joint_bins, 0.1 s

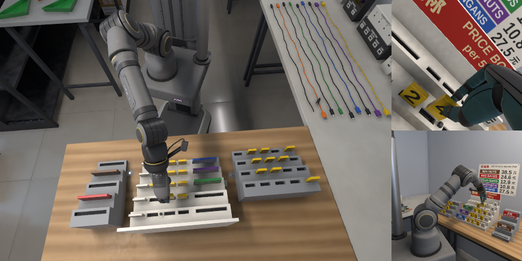R joints 7 40 46 79 -53 34 35, 603 242 987, 9 4 -100, 93 35 10, 0, tips 13 30 104, 14 47 105, 6 38 53. Torso joints 524. Base. Camera 683 362 1625, -43 -14 -89, -29 96 -1

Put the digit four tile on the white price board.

127 130 128 126 129 131 126 0 128 128 128 128 128 128 128 128 128 128 128 128 128
